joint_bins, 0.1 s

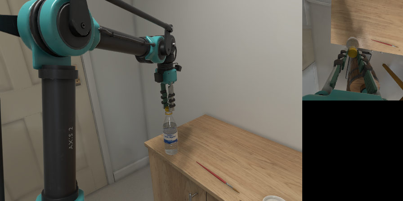R joints -28 17 107 0 89 -150, 748 241 235, 1 1 -100, -4 -100 -1, 30. Camera 204 -465 623, 51 78 -37, 81 -58 -9

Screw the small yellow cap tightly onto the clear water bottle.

128 128 129 128 128 137 2
